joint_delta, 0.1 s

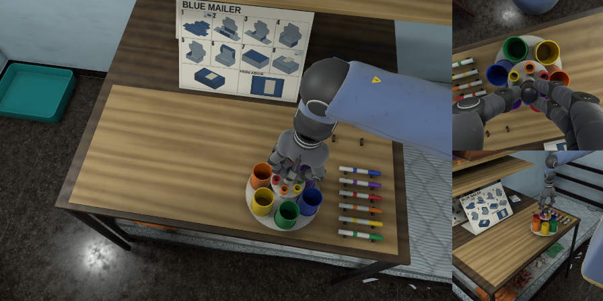R joints 116 59 -122 125 -75 5 91, 605 -364 997, 0 1 -100, 47 88 1, 16, tips 0 -20 176, 15 18 178, -15 19 177. Torso joints 737. Base. Camera 268 -207 1797, 44 1 -90, 0 -100 -1

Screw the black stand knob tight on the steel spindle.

R496500507500496500731485t500512496i500491497m500494498 T499 B500500500
